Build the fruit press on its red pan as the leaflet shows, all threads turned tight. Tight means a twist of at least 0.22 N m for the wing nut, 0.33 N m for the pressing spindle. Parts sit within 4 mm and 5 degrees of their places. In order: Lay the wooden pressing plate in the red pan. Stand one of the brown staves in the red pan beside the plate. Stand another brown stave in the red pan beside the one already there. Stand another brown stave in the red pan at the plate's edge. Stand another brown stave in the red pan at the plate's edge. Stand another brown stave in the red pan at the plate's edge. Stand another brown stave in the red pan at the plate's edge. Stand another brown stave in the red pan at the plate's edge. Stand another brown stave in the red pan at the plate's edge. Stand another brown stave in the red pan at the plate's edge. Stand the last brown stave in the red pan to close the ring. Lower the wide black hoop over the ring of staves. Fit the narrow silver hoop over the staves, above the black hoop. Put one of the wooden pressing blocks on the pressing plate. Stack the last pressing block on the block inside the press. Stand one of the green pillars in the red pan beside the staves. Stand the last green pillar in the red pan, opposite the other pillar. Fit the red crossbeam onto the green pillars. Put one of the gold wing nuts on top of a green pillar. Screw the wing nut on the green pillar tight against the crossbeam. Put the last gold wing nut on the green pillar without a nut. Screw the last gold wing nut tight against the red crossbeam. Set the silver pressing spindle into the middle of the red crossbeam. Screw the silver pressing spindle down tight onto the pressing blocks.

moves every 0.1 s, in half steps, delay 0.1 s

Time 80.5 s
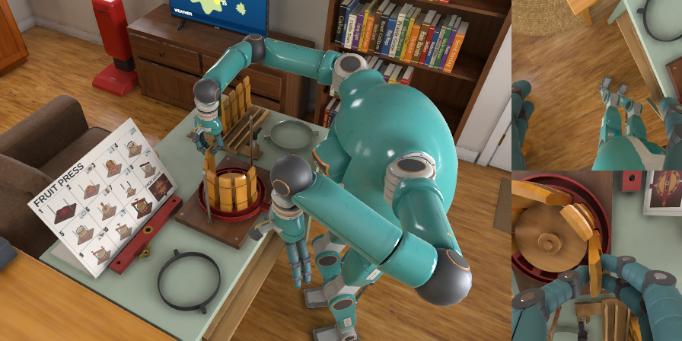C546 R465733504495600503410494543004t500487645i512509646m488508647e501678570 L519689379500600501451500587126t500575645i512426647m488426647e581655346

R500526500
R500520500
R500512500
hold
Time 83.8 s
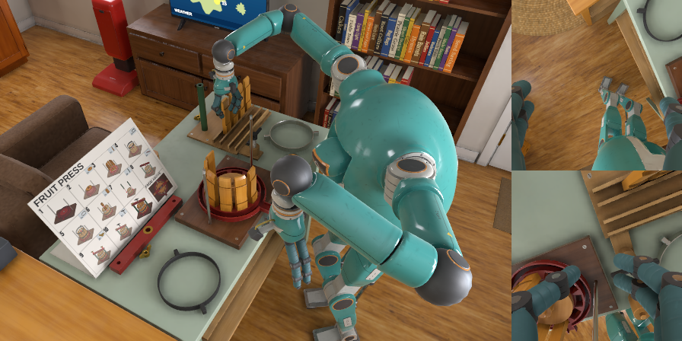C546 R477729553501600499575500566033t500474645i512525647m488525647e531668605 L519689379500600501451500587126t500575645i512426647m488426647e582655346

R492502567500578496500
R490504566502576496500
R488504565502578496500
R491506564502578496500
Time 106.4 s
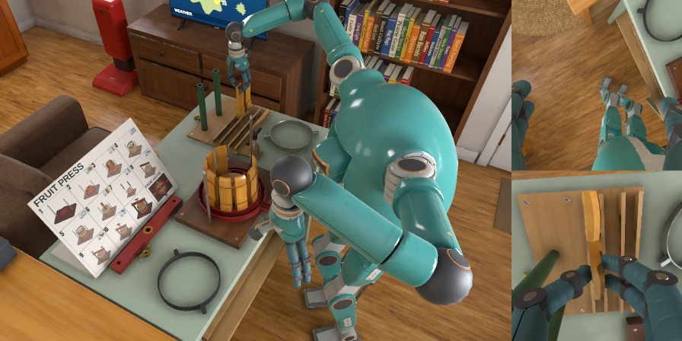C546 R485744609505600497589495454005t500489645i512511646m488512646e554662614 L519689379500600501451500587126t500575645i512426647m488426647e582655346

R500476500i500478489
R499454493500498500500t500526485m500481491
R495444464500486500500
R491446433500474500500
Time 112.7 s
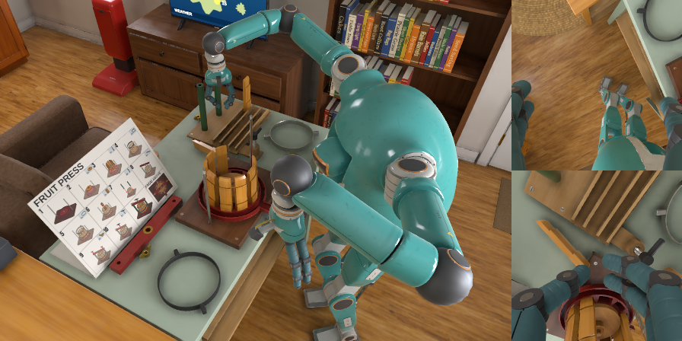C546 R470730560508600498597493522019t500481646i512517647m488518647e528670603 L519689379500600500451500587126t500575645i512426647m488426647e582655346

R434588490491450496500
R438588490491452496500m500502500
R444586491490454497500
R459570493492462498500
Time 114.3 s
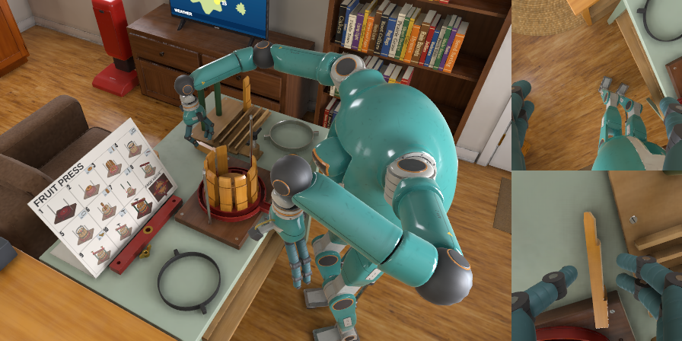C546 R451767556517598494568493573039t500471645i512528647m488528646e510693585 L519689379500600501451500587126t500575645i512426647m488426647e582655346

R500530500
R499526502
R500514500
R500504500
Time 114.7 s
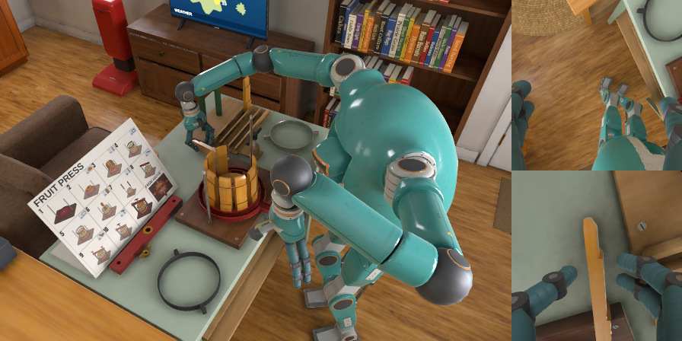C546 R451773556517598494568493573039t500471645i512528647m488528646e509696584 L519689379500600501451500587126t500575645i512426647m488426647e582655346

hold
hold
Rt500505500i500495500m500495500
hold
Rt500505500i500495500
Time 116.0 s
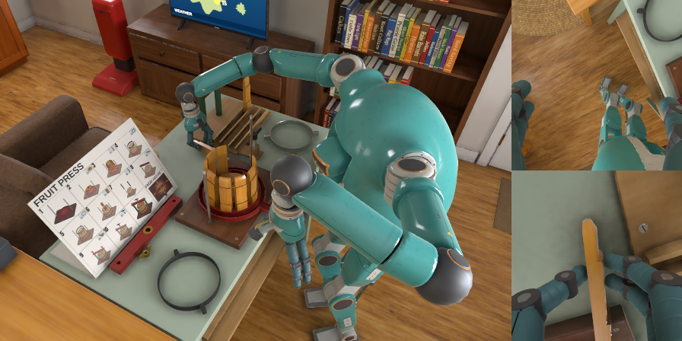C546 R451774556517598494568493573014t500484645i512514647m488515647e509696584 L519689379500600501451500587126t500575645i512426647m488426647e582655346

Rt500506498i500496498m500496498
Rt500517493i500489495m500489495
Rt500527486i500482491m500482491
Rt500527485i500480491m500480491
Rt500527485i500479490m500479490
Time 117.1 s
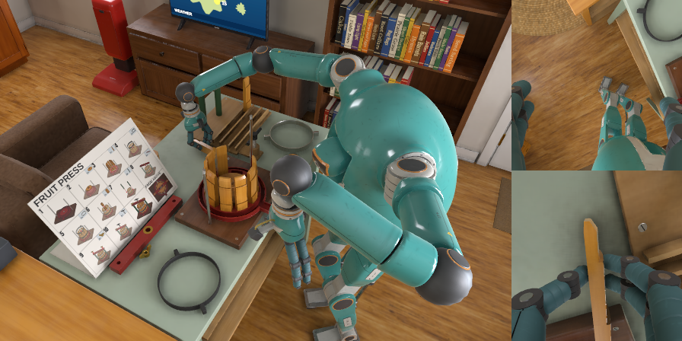C546 R451772556517598494568493573009t500486645i512513646m488513646e510696584 L519689379500600501451500587126t500575645i512426647m488426647e582655346

R523424462500506500500
R518446469495532502500
R512476486491560505500
R506492496487572505500e532486540
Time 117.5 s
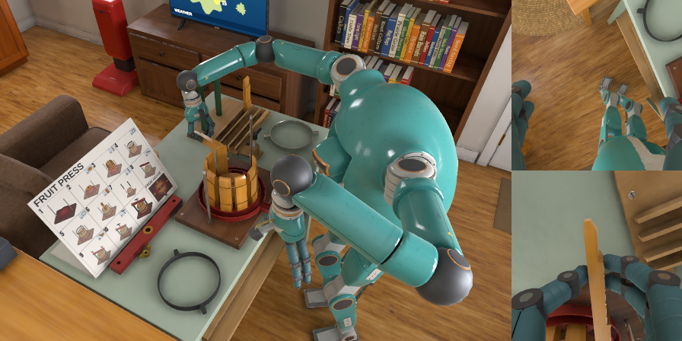C546 R454759550516599493571494570009t500486645i512513646m488513646e512688589 L519689379500600501451500587126t500575645i512426647m488426647e582655346

R504492497483574503500
R504494497483572498500
R506494496482572496500
R504494497478572494500
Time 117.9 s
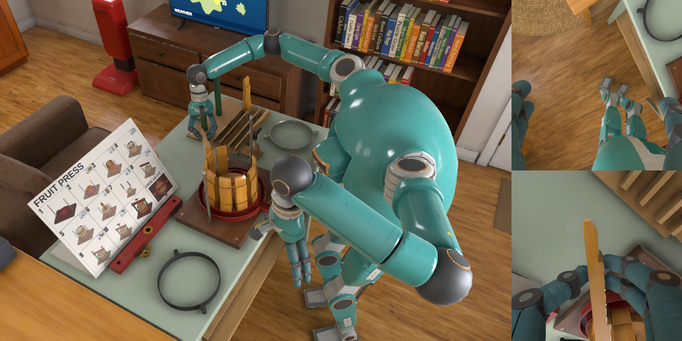C546 R455756549503597475599501517009t500486645i512513646m488513646e519686597 L519689379500600501451500587126t500575645i512426647m488426647e582655346

R504494497475572492500
R505496498475570488500
R506496496472568484500
R504494495470566483500
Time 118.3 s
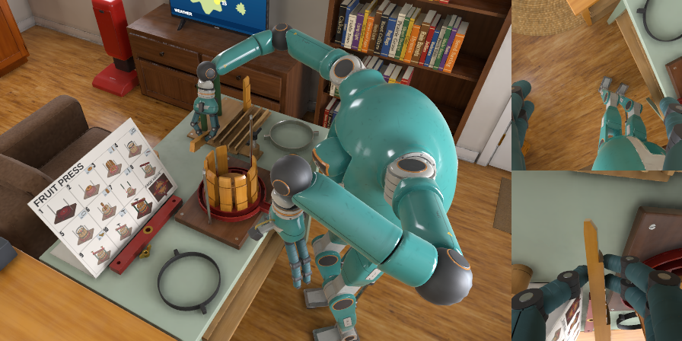C546 R456755548492592461593493464009t500486645i512513646m488513646e526685603 L519689379500600501451500587126t500575645i512426647m488426647e582655346

R504494495469566482500
R504496495466564479500
R504496497463560475500
R504494497462558473500
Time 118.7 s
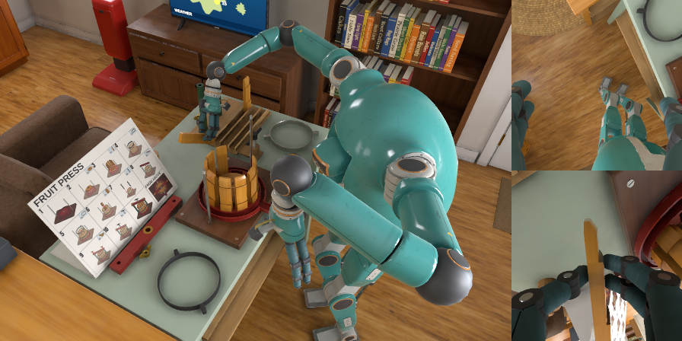C546 R456754546481582447562468429009t500486645i512513646m488513646e533684608 L519689379500600501451500587126t500575645i512426647m488426647e582655346

R504496495460558472500
R504496495459556469500
R504496495458552468500
R504496495456548467500
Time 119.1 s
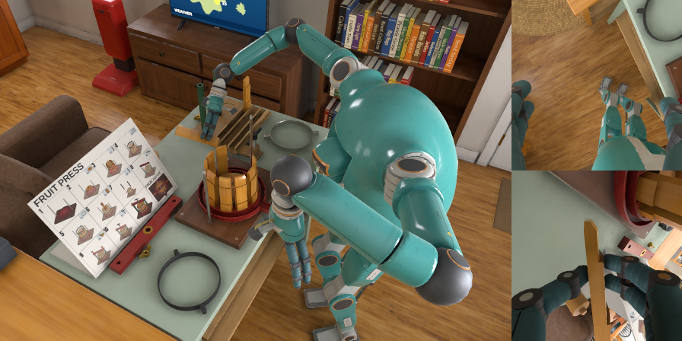C546 R457753545471570435518437424009t500486645i512513646m488513646e538684611 L519689379500600501451500587126t500575645i512426647m488426647e582655346

R504498495455546465500
R504496495454544462500
R504496495452540461500
R504496495449538459500
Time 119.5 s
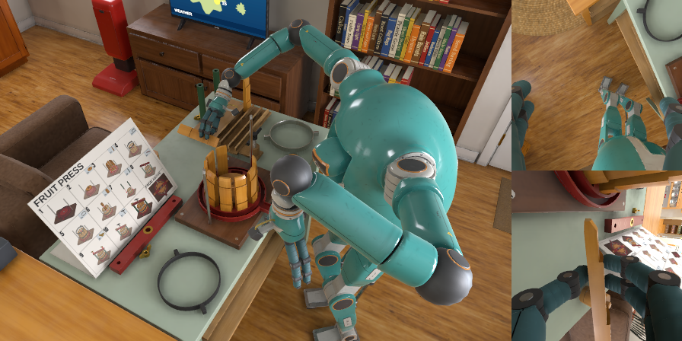C546 R458752544463555425474417451009t500486645i512513646m488513646e542686613 L519689379500600501451500587126t500575645i512426647m488426647e582655346

R504498495449534459500
R503498495448532457500
R504498493446528456500
R504496493446524456500
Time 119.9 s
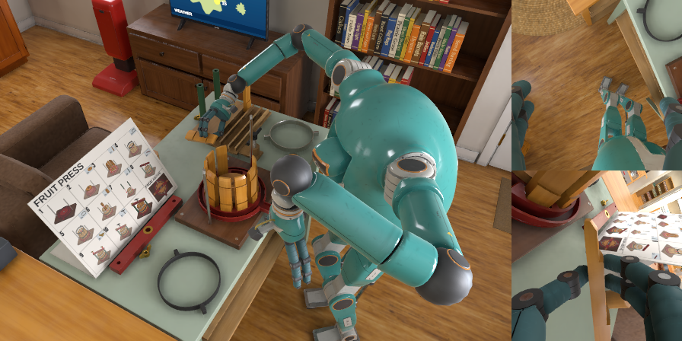C546 R459751543457540419443418490009t500486645i512513646m488513646e545692614 L519689379500600501451500587126t500575645i512426647m488426647e582655346

R504496493446522456500
R504498495444520455500
R504498495444516455500
R503498495443510452500
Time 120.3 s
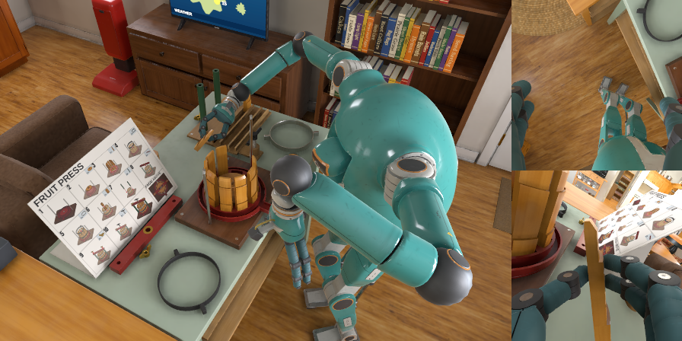C546 R459750541452521415421447531009t500486645i512513646m488513646e547699614 L519689379500600501451500587126t500575645i512426647m488426647e582655346

R504500493446506456500
R504508491461504470500
R506516492479502483500
R505512494
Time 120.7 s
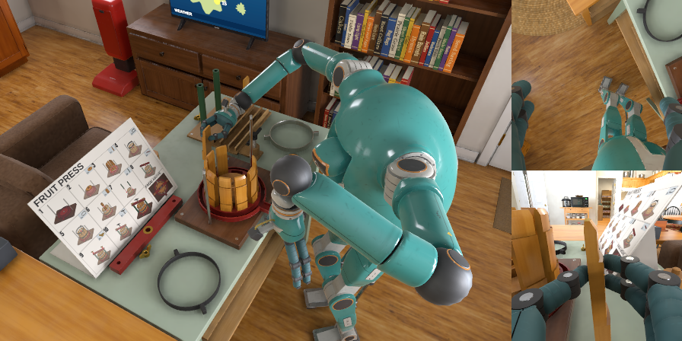C546 R460749540450502413413496550009t500486645i512513646m488513646e547706612 L519689379500600501451500587126t500575645i512426647m488426647e582655346

R502504496498500499500
R498500499500500500500
hold
R500500500
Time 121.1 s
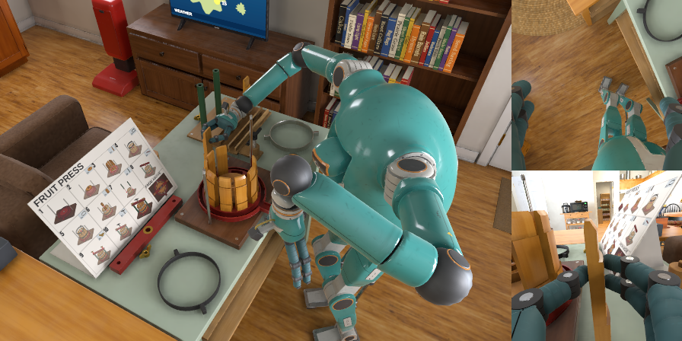C546 R461751539450500414414500550009t500486645i512513646m488513646e547708612 L519689379500600501451500587126t500575645i512426647m488426647e582655346

R502508501
R499516502
R499520502498500499500
R500516500
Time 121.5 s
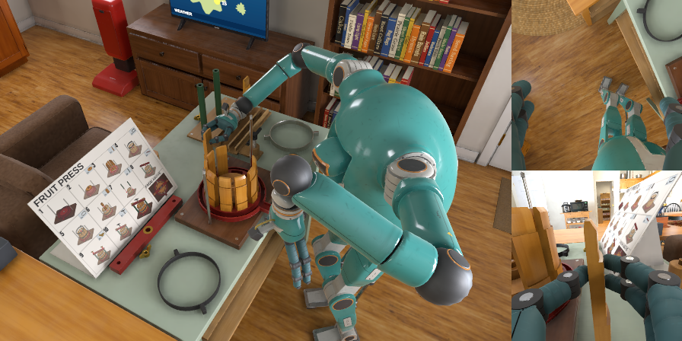C546 R461753539450500413413500550009t500486645i512513646m488513646e547709611 L519689379500600501451500587126t500575645i512426647m488426647e582655346

R500510500
hold
hold
hold
R500504500
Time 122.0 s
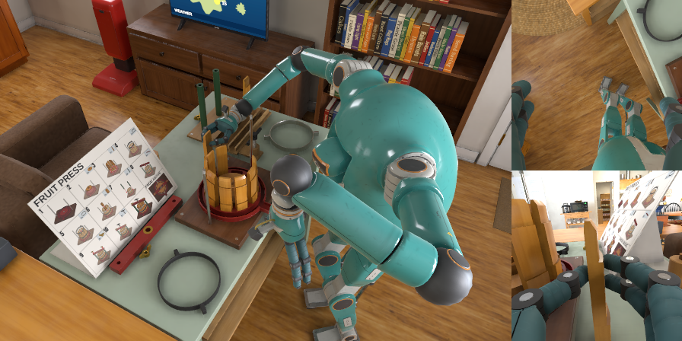C546 R460755539450499413413501550009t500486645i512513646m488513646e547711611 L519689379500600501451500587126t500575645i512426647m488426647e582655346

R500508500t500525487i500478489
R500510500
R500508500
R500508500
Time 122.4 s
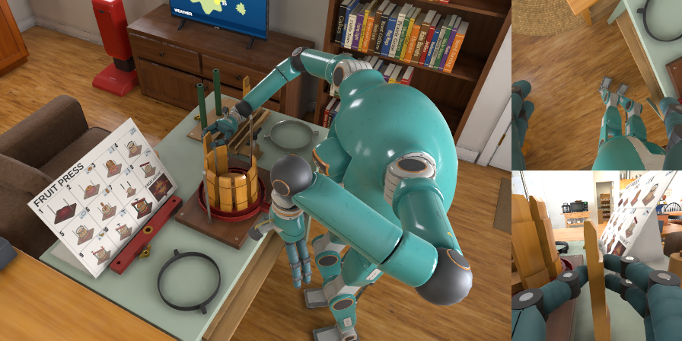C546 R460757539450499413413501550009t500486645i512513646m488513646e547712610 L519689379500600501451500587126t500575645i512426647m488426647e582655346

R500512500
R500500500
hold
R500500500
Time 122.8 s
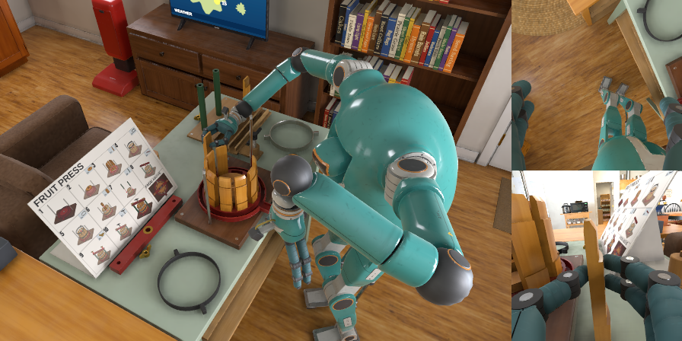C546 R461757539450499413413501550009t500486645i512513646m488513646e547712610 L519689379500600501451500587126t500575645i512426647m488426647e582655346

hold
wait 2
Rt500514494i500487495m500488495
Rt500501500i500499500m500499500
Rt500499500i500501500m500501500
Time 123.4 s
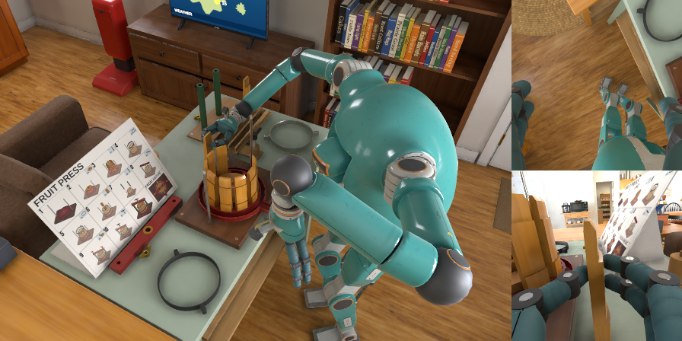C546 R460757539450499413413501550010t500486645i512513646m488513646e547712610 L519689379500600501451500587126t500575645i512426647m488426647e582655346

Rt500498500i500503500m500502500
Rt500497499i500503499m500503499
Rt500493500i500508500m500507500
Rt500488500i500512500m500512500
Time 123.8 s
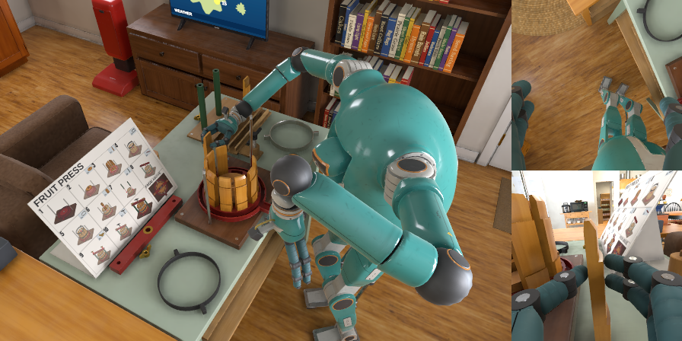C546 R460757539450500413413501550017t500482645i512516646m488516646e547712610 L519689379500600501451500587126t500575645i512426647m488426647e582655346

hold
hold
hold
hold
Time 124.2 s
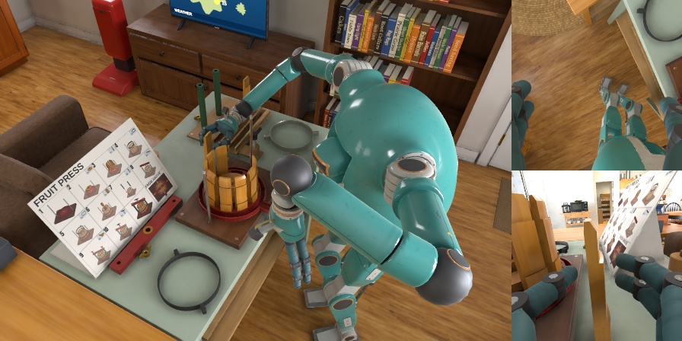C546 R460757539450499413413501550038t500471645i512527646m488527646e547712610 L519689379500600501451500587126t500575645i512426647m488426647e582655346

hold
hold
hold
R500476500
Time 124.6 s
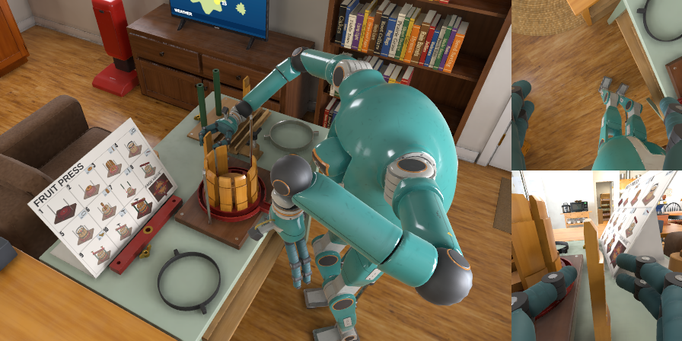C546 R460757539450499413413501550039t500471645i512527646m488528646e547712610 L519689379500600501451500587126t500575645i512426647m488426647e582655346

R500452500
R501440498
R501440498
R500438500
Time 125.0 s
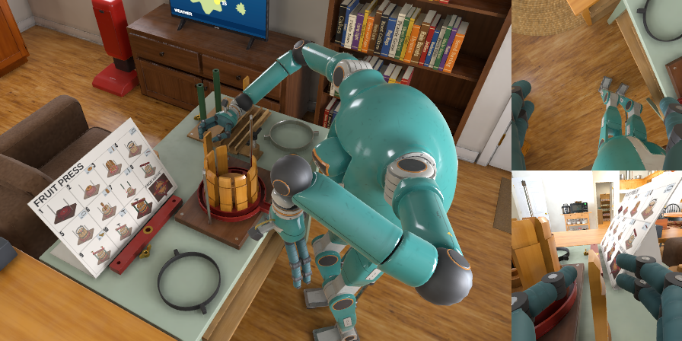C546 R460747539450500414414501550039t500471645i512527646m488528646e548706613 L519689379500600501451500587126t500575645i512426647m488426647e582655346

R500442500504500502500
R501458498520498514500
R501478498539496526500
R500484500550494534500
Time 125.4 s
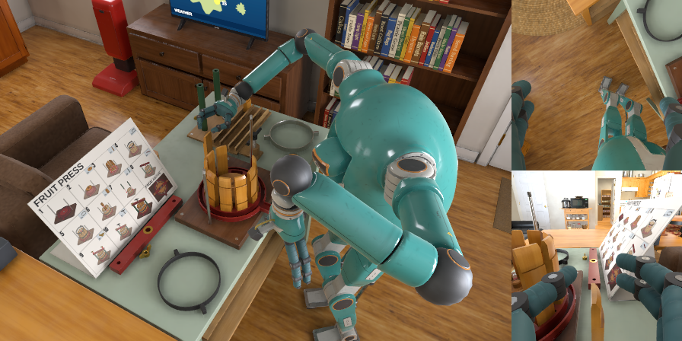C546 R461736539450505413414489549039t500471645i512527646m488528646e549696615 L519689379500600501451500587126t500575645i512426647m488426647e582655346

R500486500556492536500
R500486500558486537500
R500488500559482538500
R498486499561478539500
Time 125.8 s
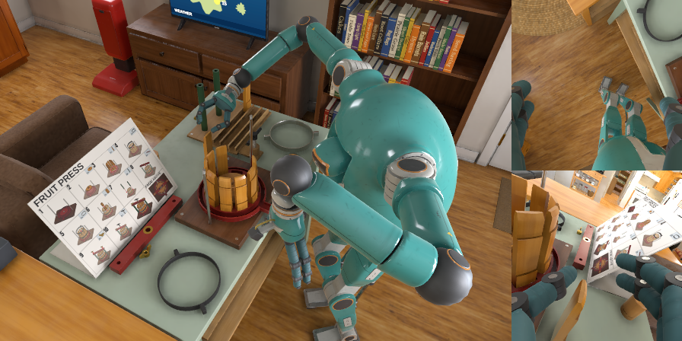C546 R460734539453528416419449529039t500471645i512527646m488528646e549684616 L519689379500600500451500587126t500575645i512426647m488426647e582655346

R501486498559472538500
R501486498558468535500
R500486500559466534500
R498486499558462533500
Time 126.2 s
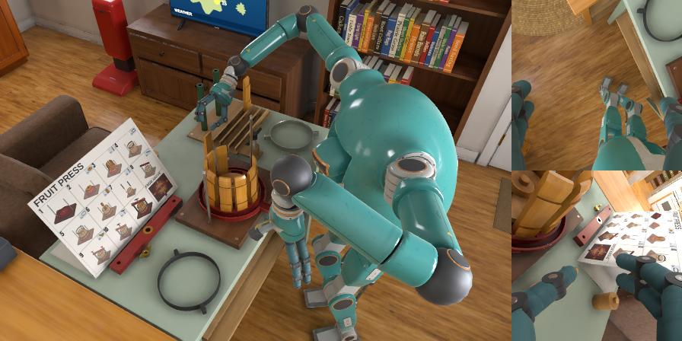C546 R460731539458551425437424484039t500471645i512527646m488528646e547673614 L519689379500600500451500587126t500575645i512426647m488426647e582655346

R499488497557458530500
R500494496554454526500
R498500495552452526500
R498506495551448523500
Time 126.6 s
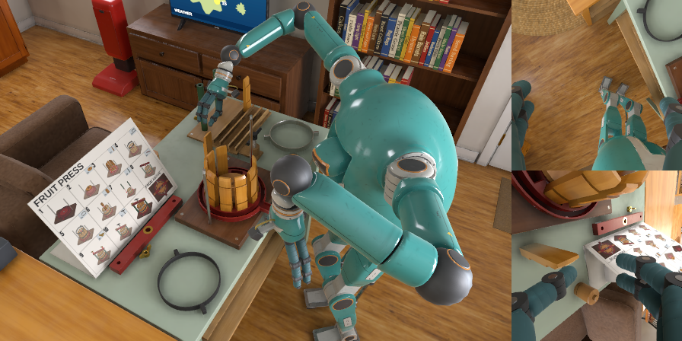C546 R460729538467571438467430437039t500471645i512527646m488528646e544670612 L519689379500600500451500587126t500575645i512426647m488426647e582655346

R499508493550444520500
R499508493547442518500
R498508495544442515500
R498508495542438509500
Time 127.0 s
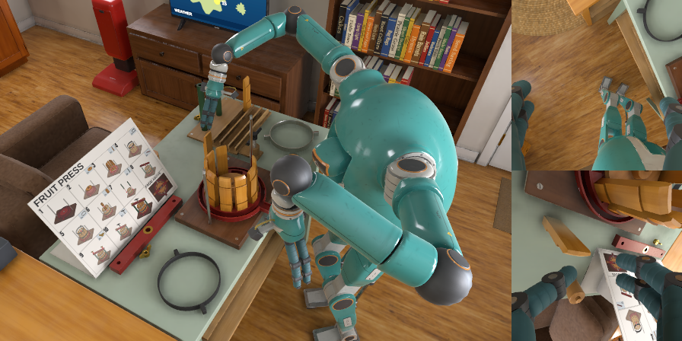C546 R460731538478587455510457411039t500471645i512527646m488528646e535672608 L519689379500600500451500587126t500575645i512426647m488426647e582655346

R498510495539438506500
R498512495537436502500
R498510495536434500500e448502457
R497510496533432496500
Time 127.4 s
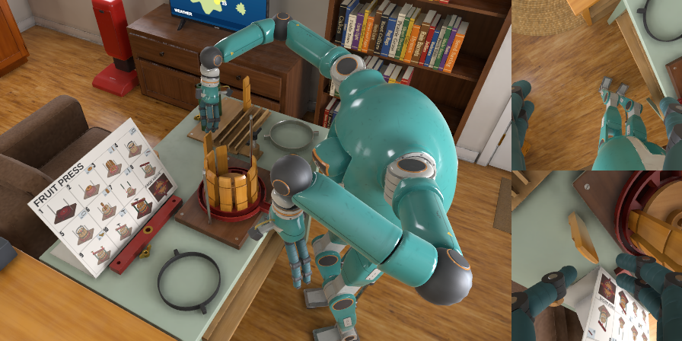C546 R460734537492597475554484418039t500471645i512527646m488528646e524675601 L519689379500600500451500587126t500575645i512426647m488426647e582655346

R497510496529434494500
R500510496524444492500
R499506497519456494500
R500504500509476495500
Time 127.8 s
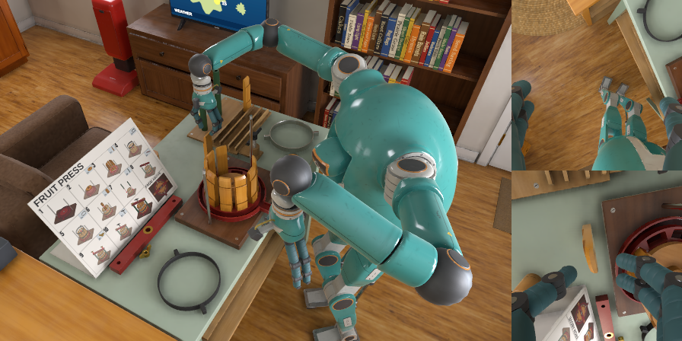C546 R460736537503600494585494448039t500471645i512527646m488528646e515675592 L519689379500600500451500587126t500575645i512426647m488426647e582655346

hold
R500500500500500500500
hold
R498502499t500503500i500496500m500496500
R497514501500498500500t500504500i500495500
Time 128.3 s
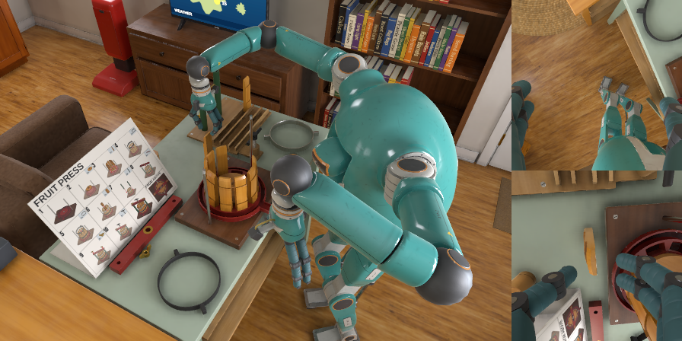C546 R460736537505600497589494454039t500471645i512527646m488528646e513676590 L519689379500600501451500587126t500575645i512426647m488426647e582655346

R496526505500494500500m500496500
R496534503t500504500i500495500m500496500
R497534501t500504500i500495500m500496500
R500534500t500504500i500495500m500496500
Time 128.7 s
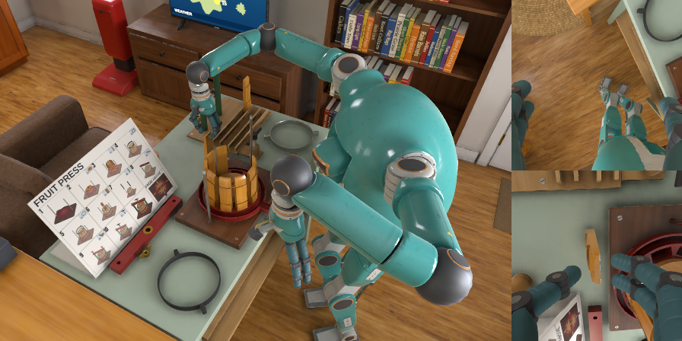C546 R459742537505600497590494456029t500476645i512521646m488522646e512678589 L519689379500600501451500587126t500575645i512426647m488426647e582655346

R500530500t500504500i500495500m500496500
R500516500t500504500i500495500m500496500
Rt500504500i500495500m500496500
R500500500t500504500i500495500m500496500
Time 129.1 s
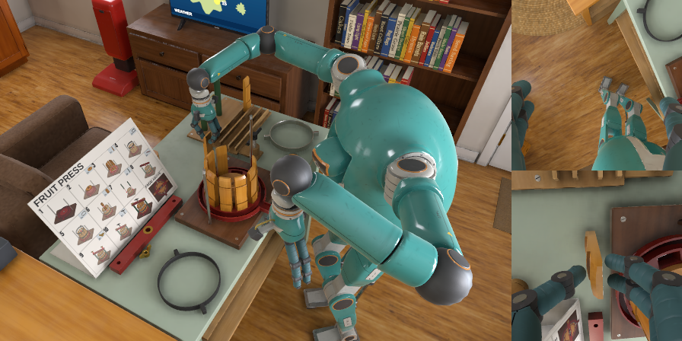C546 R459747537505600497590494456018t500481645i512516647m488518646e512681589 L519689379500600501451500587126t500575645i512426647m488426647e582655346

Rt500504500i500495500m500496500
Rt500504500i500495500m500496500
Rt500504500i500495500m500496500
Rt500499500i500500499m500496500
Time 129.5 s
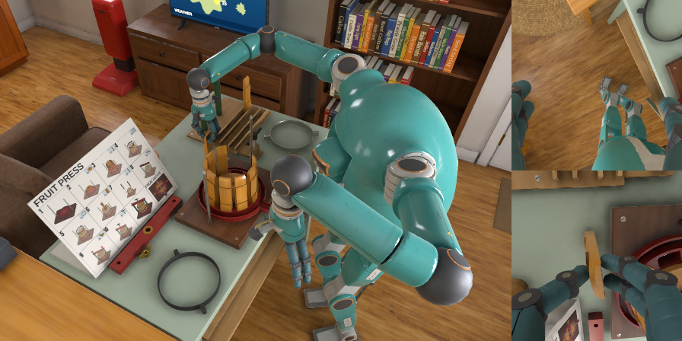C546 R459747537505600497590494456010t500485645i512511647m488513646e512681589 L519689379500600501451500587126t500575645i512426647m488426647e582655346

Rt500504499i500496498m500497499
Rt500515494i500488495m500490496
Rt500525487i500481491m500483492
Rt500527485i500479489m500480490
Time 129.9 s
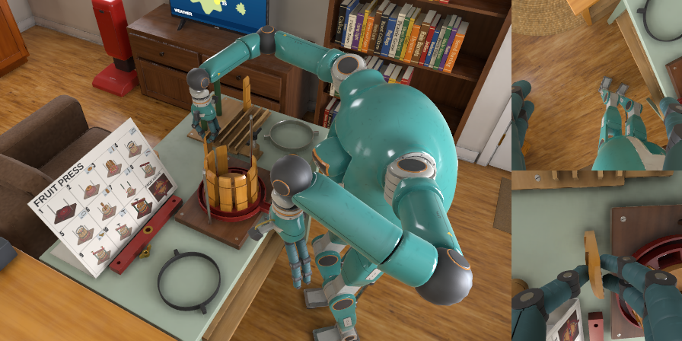C546 R459747537505600497590494456007t500486645i512510646m488512646e512681589 L519689379500600501451500587126t500575645i512426647m488426647e582655346

Ri500478489
Rm500480490
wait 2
R500476500
R500454500500496500500
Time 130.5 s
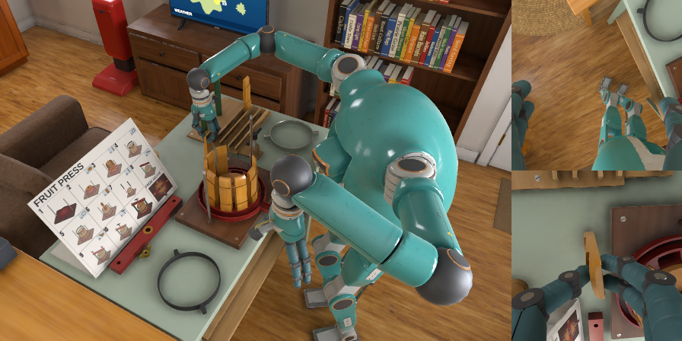C546 R459747537505600497590494456005t500487645i512509646m488511646e512681589 L519689379500600501451500587126t500575645i512426647m488426647e582655346

R504452500499474502500
R509464500498450504500
R519474498496434503500
R528482498496426503500
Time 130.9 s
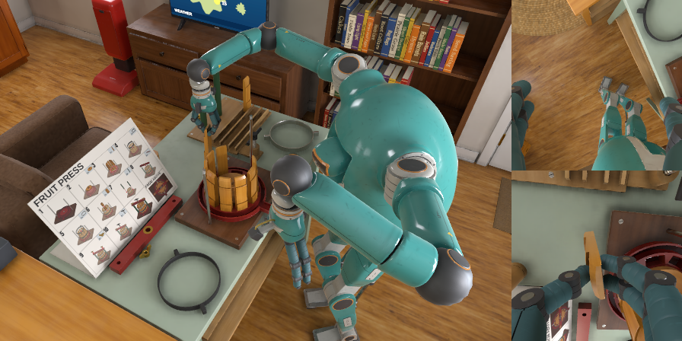C546 R460738537504600498597495474005t500487645i512509646m488511646e513677590 L519689379500600501451500587126t500575645i512426647m488426647e582655346

R532490498498424504500
R532492498498424504500
R533492496496426503500e515488514
R534492494496426503500
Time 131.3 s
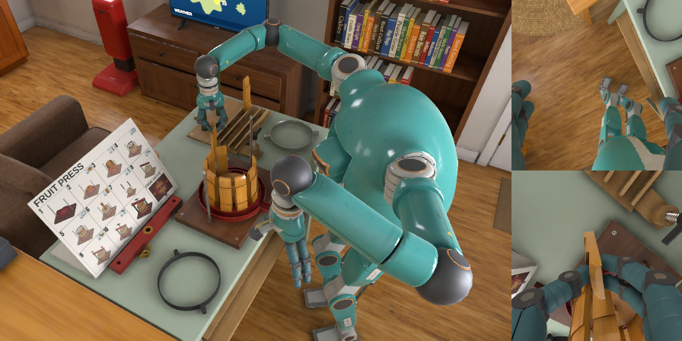C546 R467735537503600498595498531005t500487645i512509646m488511646e516676594 L519689379500600501451500587126t500575645i512426647m488426647e582655346

R531490491498424504500
R529492490498424504500
R527492486498426504500
R527490482498424504500
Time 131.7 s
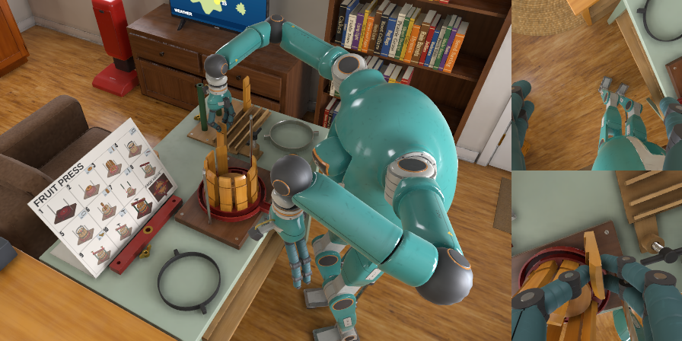C546 R473733535502600498569500572005t500487645i512509646m488511646e519674596 L519689379500600501451500587126t500575645i512426647m488426647e582655346

R526490479498424504500
R526490479498424504500
R524492478499424502500
R522492477499424502500e494494495
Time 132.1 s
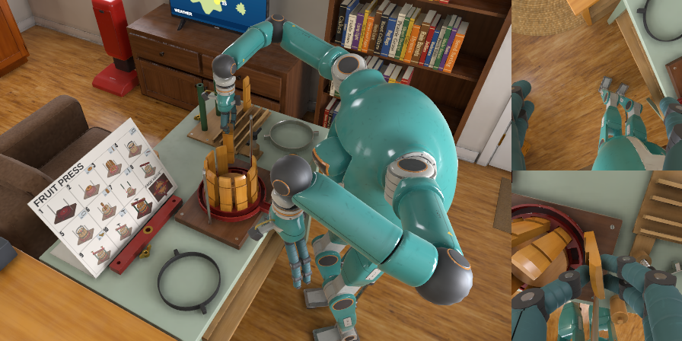C546 R479731531501600497512503599005t500487645i512509646m488511646e519674596 L519689379500600501451500587126t500575645i512426647m488426647e582655346

R521492475498426504500
R521490475498426504500
R519488474500424504500
R519492474500424504500
